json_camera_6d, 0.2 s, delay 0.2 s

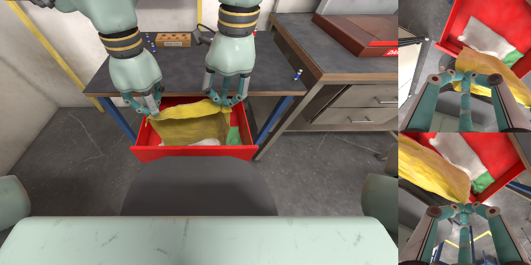R 60 -83 347, 1 56 83, 97 -21 14, 3, tips 0 -10 145, 7 3 143, -9 5 144. L -121 -56 357, 1 56 83, 50 -72 48, 1, tips 0 8 144, 8 -6 144, -6 -1 142. Base. Head 0 55. Camera 1185, -1 -56 -83
{"right": {"position": [0.060, -0.083, 0.347], "rotation": [-0.255, -0.798, 0.545, 0.967, -0.215, 0.138], "gripper": 0.003, "thumb": [0.000, -0.010, 0.145], "index": [0.007, 0.003, 0.143], "middle": [-0.009, 0.005, 0.144]}, "left": {"position": [-0.121, -0.056, 0.357], "rotation": [-0.867, -0.409, 0.284, 0.498, -0.721, 0.483], "gripper": 0.001, "thumb": [0.000, 0.008, 0.144], "index": [0.008, -0.006, 0.144], "middle": [-0.006, -0.001, 0.142]}, "base": [0.000, 0.000, 0.000], "head": [-0.002, 0.961]}

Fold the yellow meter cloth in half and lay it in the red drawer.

{"right": {"position": [0.062, -0.076, 0.364], "rotation": [-0.264, -0.796, 0.545, 0.965, -0.221, 0.144], "gripper": 0.000, "thumb": [0.000, 0.000, 0.140], "index": [-0.003, -0.002, 0.138], "middle": [0.003, -0.001, 0.137]}, "left": {"position": [-0.120, -0.049, 0.373], "rotation": [-0.867, -0.407, 0.286, 0.498, -0.715, 0.490], "gripper": 0.000, "thumb": [0.000, 0.001, 0.140], "index": [-0.002, 0.001, 0.137], "middle": [0.003, 0.002, 0.138]}, "base": [0.000, 0.000, 0.001], "head": [-0.001, 0.961]}
